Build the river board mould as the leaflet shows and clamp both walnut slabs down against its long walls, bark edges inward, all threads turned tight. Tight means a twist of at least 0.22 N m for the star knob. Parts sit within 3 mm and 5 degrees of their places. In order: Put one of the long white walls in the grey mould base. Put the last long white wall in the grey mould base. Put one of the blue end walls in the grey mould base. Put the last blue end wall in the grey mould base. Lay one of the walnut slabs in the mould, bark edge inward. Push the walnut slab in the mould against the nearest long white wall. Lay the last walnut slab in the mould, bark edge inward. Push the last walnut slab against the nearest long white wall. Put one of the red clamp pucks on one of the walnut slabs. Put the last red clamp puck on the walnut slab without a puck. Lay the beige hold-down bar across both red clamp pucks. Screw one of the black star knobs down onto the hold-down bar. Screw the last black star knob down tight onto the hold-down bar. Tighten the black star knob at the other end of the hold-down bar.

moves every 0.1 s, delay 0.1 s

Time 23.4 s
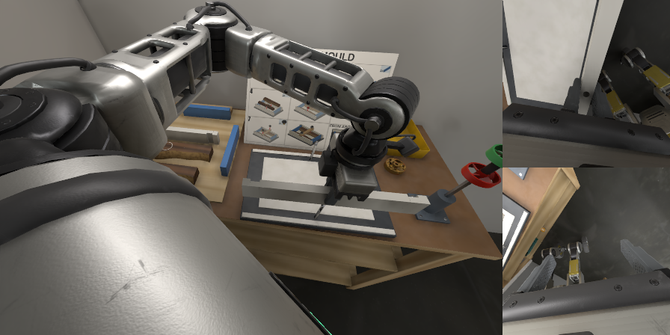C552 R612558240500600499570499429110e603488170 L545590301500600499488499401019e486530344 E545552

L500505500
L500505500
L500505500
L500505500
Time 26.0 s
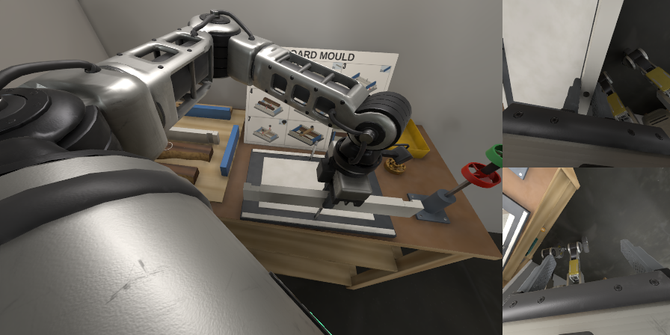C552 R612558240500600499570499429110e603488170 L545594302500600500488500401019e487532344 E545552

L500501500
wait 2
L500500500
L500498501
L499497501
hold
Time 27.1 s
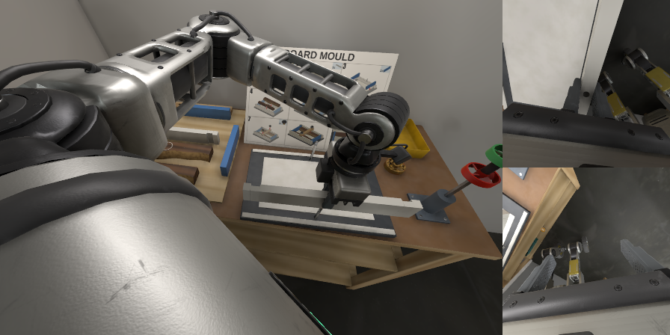C552 R612558240500600499570499429110e603488170 L545595302500600500488500401019e487532344 E545552

L500501501
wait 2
L500500500
L500498500
L500497499
hold
L500499499
L500502500
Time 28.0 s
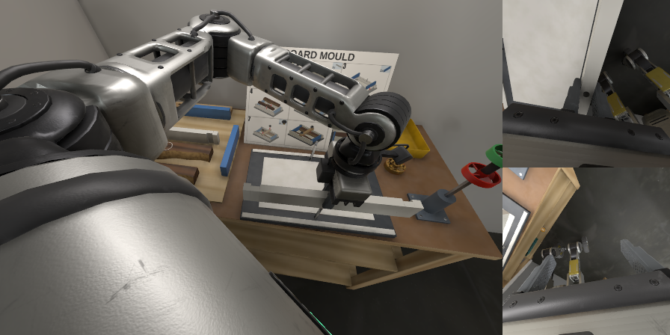C552 R612558240500600499570499429110e603488170 L545594301500600500488500401019e487532344 E545552

L500503500
hold
hold
hold
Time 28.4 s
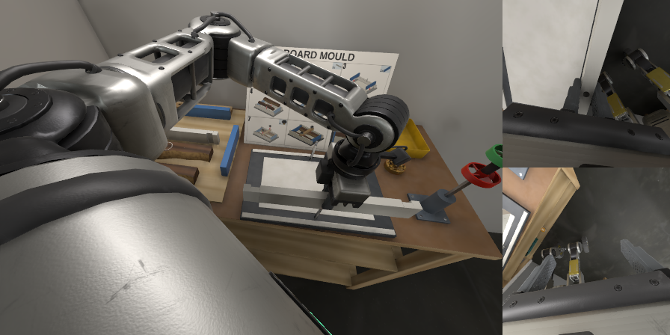C552 R612558240500600499570499429110e603488170 L545595301500600500488500401019e487533344 E545552

L500505500e502499499
L500512500
L500518500
L499521500500499501500
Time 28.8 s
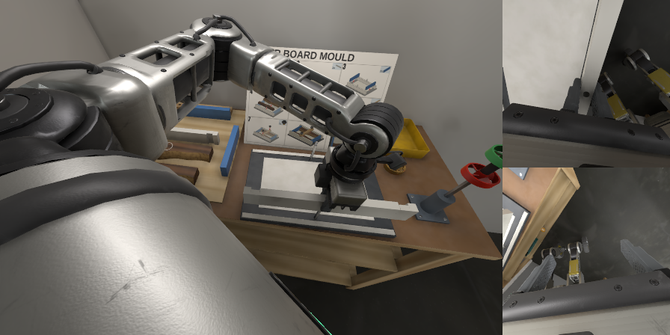C552 R612558240500600499570499429110e604488170 L545599301500600500488500401019e487533343 E545552

L500521500
L500519500500499501500
L500514500
L500509500500500501500
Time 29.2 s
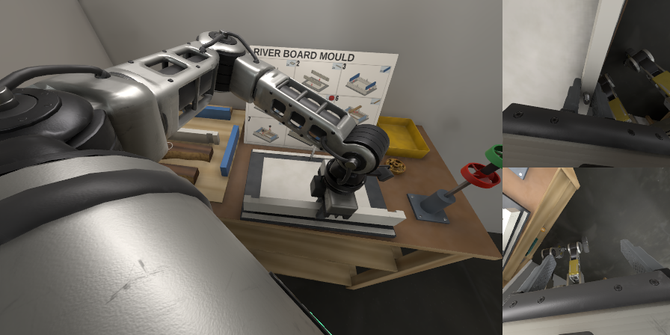C552 R612558240500600499570499429110e604488170 L545609301498600500490500401019e488539342 E545552

L500505500
L500503500500501501500
L500501499500502500500
hold
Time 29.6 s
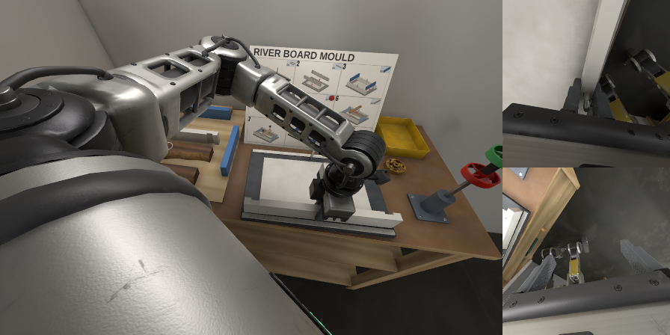C552 R612558240500600499570499429110e604488170 L545610302498600500489500401019e489540342 E545552

L500501500500502501500
L500501500
L500501499500500500500
L500502500500500499500
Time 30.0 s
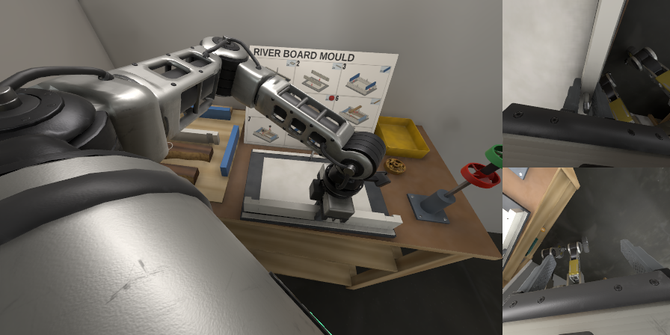C552 R612558240500600499570499429110e604488170 L545611301497600500487500401019e489540342 E545552

L500502500500500499500
L500501500500499499500
L500501500
hold
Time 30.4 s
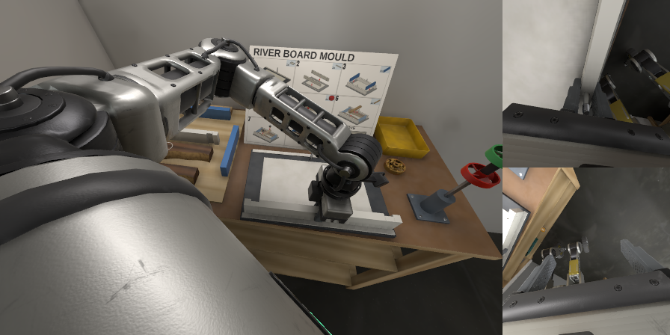C552 R612558240500600499570499429110e604488170 L545612301499600500488500401019e488541342 E545552

hold
L500499500
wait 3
L500500500500500500510
L500500500500500500509
hold
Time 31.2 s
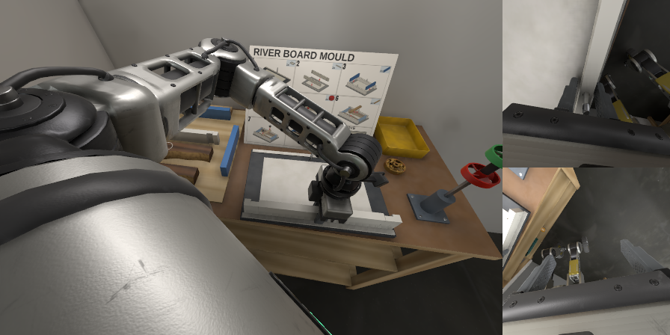C552 R612558240500600499570499429110e604488170 L545612301499600500488500401029e488541342 E545552

hold
L500497500
L500488500500500499500
L499475501
L498459502
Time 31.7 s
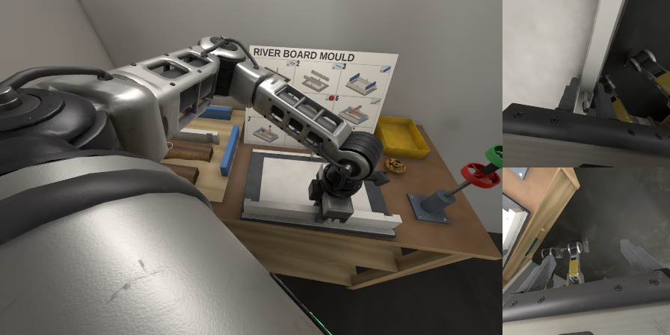C552 R612558240500600499570499429110e604488170 L545608301500600500488500401028e487538343 E545552

L492452506
L477459515
L461471525
L451483533
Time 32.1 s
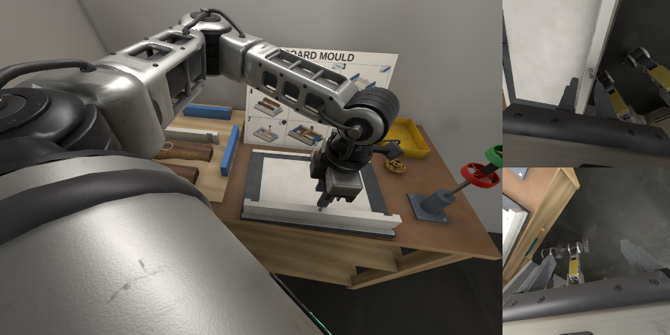C552 R612559240500600499570499429110e603488170 L538590306501600501488501401028e474529346 E545552

L446492536
L444498537
L444502537500501501500
L444503537
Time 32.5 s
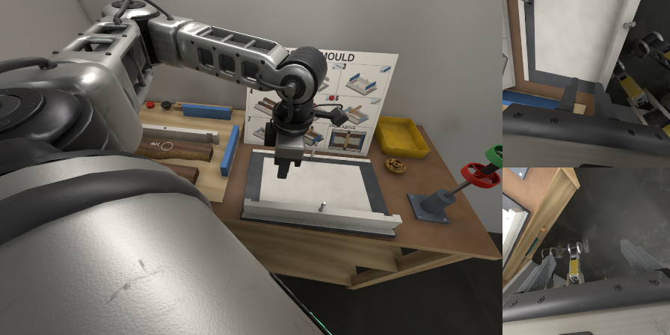C552 R612558240500600499570499429110e604488170 L518587319501600500488500401028e450528345 E545552

L445503537
L444503537
L444503538
L444502537500501500500
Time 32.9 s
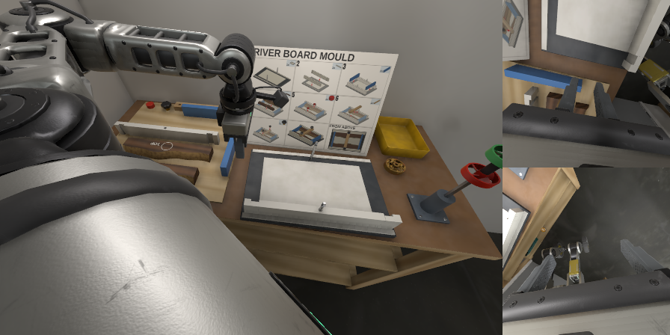C552 R612558240500600499570499429110e604488170 L491588337500600500487500401028e417527328 E545552

L444502537e466499466
L444502537e474501470
L445503537e481501476
L445503537e486499481
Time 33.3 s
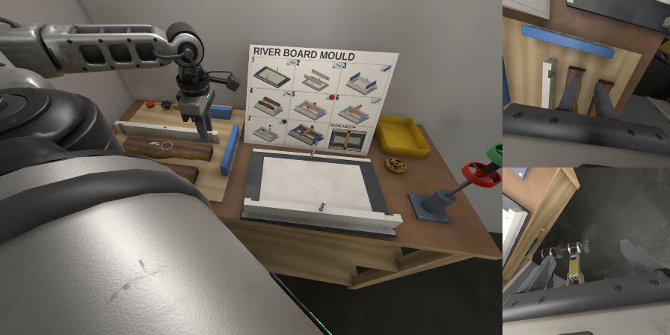C552 R612558240500600499570499429110e603488170 L466589353501600500487500401028e404526314 E545552

L445504537501501501500e491499487
L445507537e494500492
L447512536e499501500
L452521533500501500500e502501505
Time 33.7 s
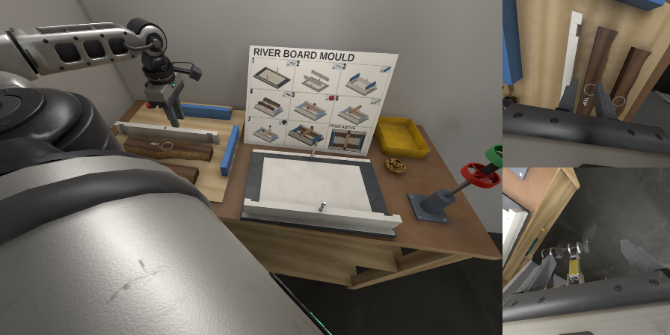C552 R612558240500600499570499429110e604488170 L442592369500600500486500401028e402527310 E545552

L462526527e505501509
L478526516e506501510
L491520507e504500508
L498510502e502500504
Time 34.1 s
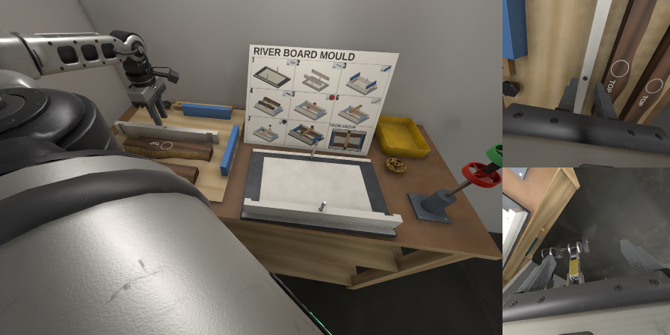C552 R612558240500600499570499429110e604488170 L429600378501600500486500401028e404527313 E545552

Le500500501
hold
hold
hold
L501505499
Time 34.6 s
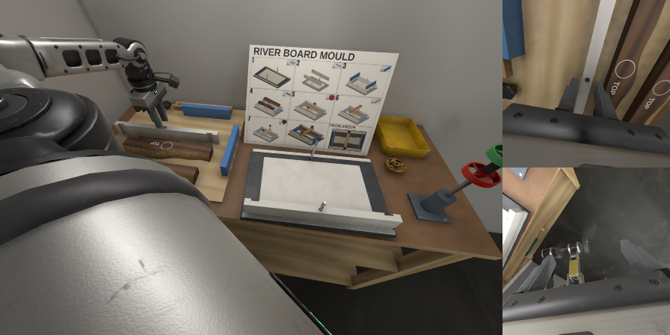C552 R612558240500600499570499429110e603488170 L428603379500600500485500401028e404527314 E545552

L502511499
L502517499
L501520500
L500517500
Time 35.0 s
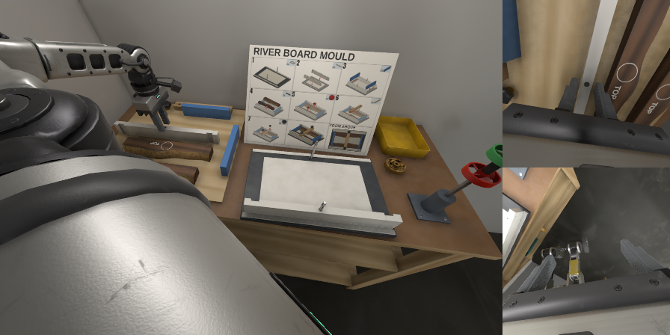C552 R612558240500600499570499429110e603488170 L429607378500600500485500401028e405527315 E545552

L500512500
L500506500
hold
hold
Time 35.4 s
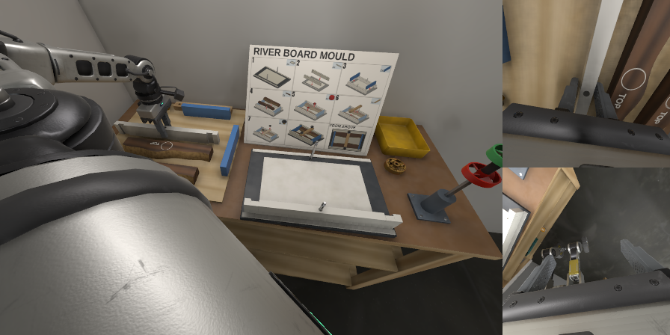C552 R612558240500600499570499429110e603488170 L429613378500600500485500401028e406527317 E545552

L500500500500500500472
hold
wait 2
L500498500
L500491500
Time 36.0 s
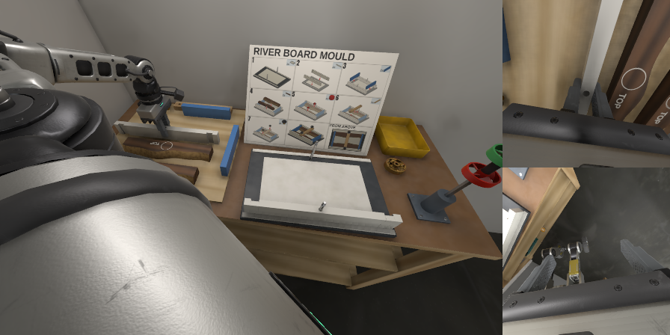C552 R612558240500600499570499429110e603488170 L429613378500600500485500401019e406527317 E545552

L502481500
L509468498
L518457496e493500492
L533459493e498501497
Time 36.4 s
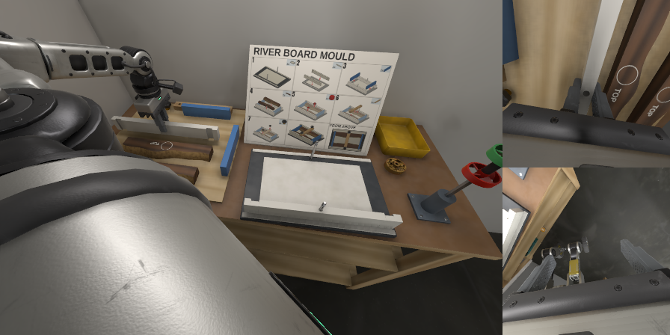C552 R612558240500600499570499429110e604488170 L431603378500600500485500401019e404526314 E545552

L547467490500499500500e505501506
L556477488e510501514
L559484487
L560490486
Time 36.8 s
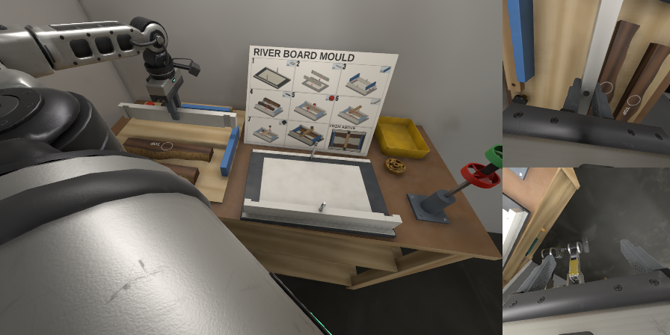C552 R612558240500600499570499429110e604488170 L452591373499600500486500401019e408527318 E545552

L561493486
L561494486
L561494486
L561494486500499500500
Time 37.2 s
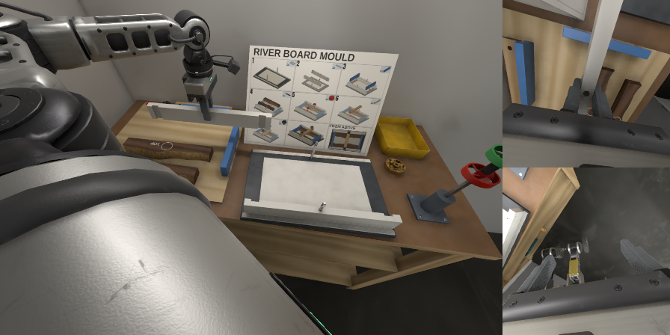C552 R612558240500600499570499429110e604488170 L475588368500600500486500401019e416527327 E545552

L561494486
L561494486e544497526
L561494486500500499500e547495523
L561494486e550496520
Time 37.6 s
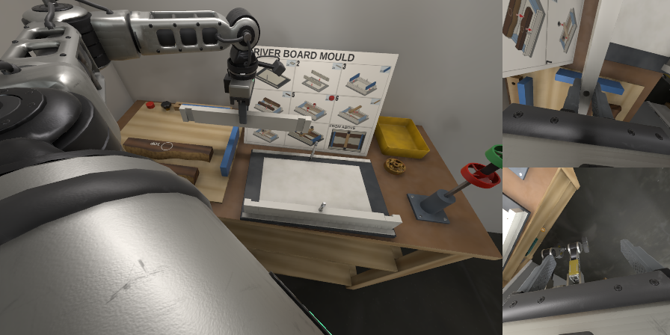C552 R612559240500600499570499429110e604488170 L504586361499600500487500401019e439527342 E545552

L560494486e553497514
L561495486
L560497486
L558502487
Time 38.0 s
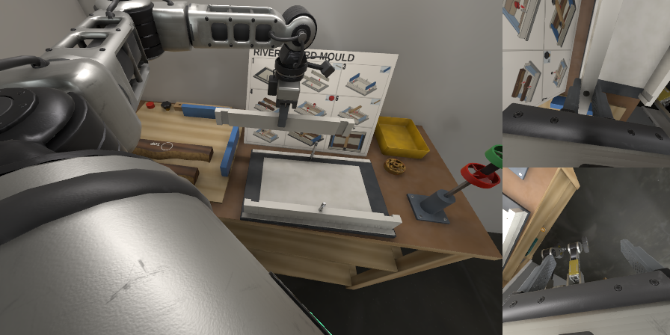C552 R612559240500600499570499429110e604488170 L527584356499600500488500401019e456526346 E545552

L552507488500499499500
L536511492
L519512496
L506508499
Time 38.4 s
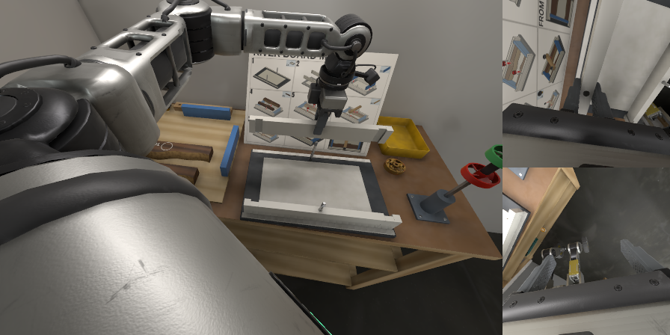C552 R612559240500600499570499429110e603488170 L549587351500600500489500401019e477528346 E545552

hold
hold
hold
L500500500
L500502500
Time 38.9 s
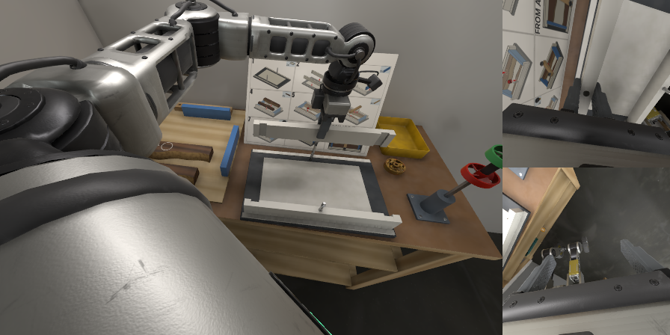C552 R612559240500600499570499429110e604488170 L551589351500600500488500401019e479529346 E545552

L499504500
L499504500
L500504500
L500505500
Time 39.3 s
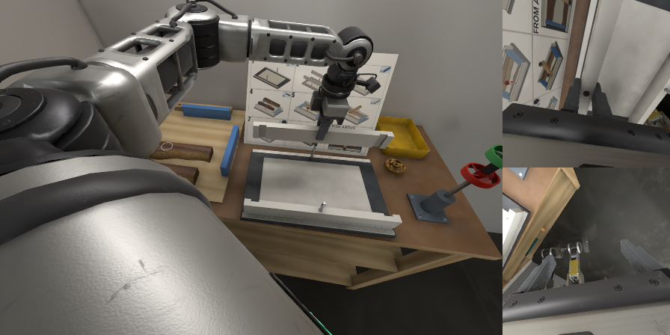C552 R612559240500600499570499429110e604488170 L551591351500600500488500401019e479530346 E545552

L500505500
L500505500
L500505500
L500505500
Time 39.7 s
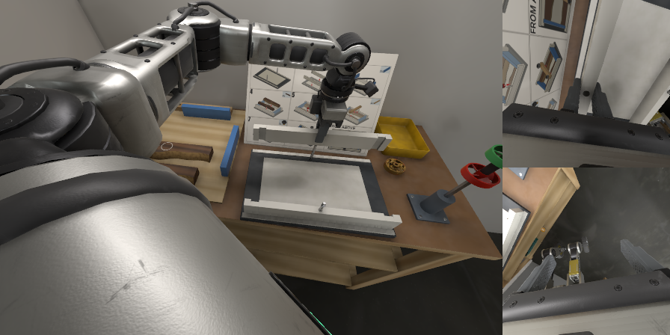C552 R612559240500600499570499429110e604488170 L551594351500600500488500401019e479531346 E545552

L500504500
L500502500
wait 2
L500500500
L499498500
L499497500
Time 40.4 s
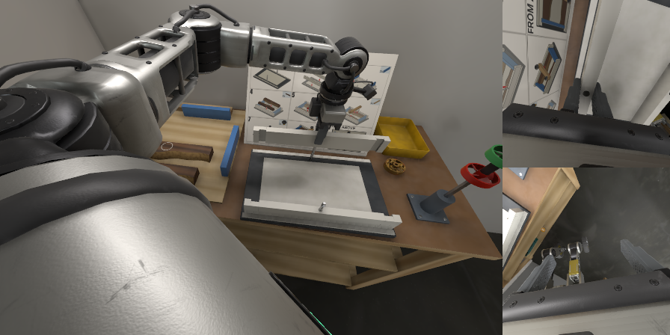C552 R612559240500600499570499429110e604488170 L551595351500600500488500401019e479531346 E545552

hold
L500499500
L500502500
L500503500
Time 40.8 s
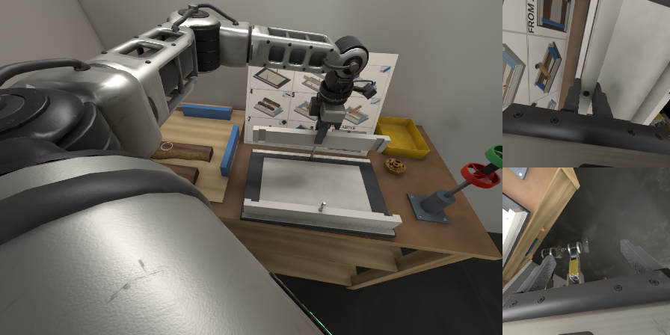C552 R612559240500600499570499429110e604488170 L550594351500600500488500401019e479531346 E545552

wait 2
L500500500
L501498500
L502497500
hold
